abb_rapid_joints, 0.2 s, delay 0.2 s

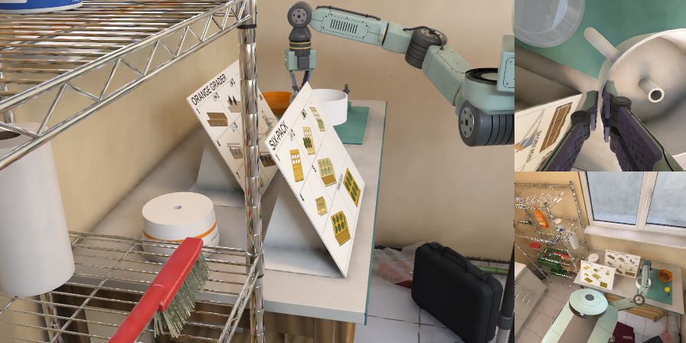R joints 64 104 -80 74 102 -103 -109, 758 -247 133, -1 1 -100, -84 -54 0, 5. Torso joints 617. Base. Camera 249 1270 602, 36 -84 -40, -92 -39 -3
MoveAbsJ [63.6,104.5,-80.3,74.2,102.2,-103.2,-109.3], vmax, fine, tool0;
g_MoveTo 4.8;
Set_torso [617.3];
Set_base [0.0,0.0,0.0];

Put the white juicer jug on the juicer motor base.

MoveAbsJ [56.4,109.2,-79.7,70.2,107.1,-105.7,-86.5], vmax, fine, tool0;
g_MoveTo 0.4;
Set_base [-0.1,0.2,0.0];
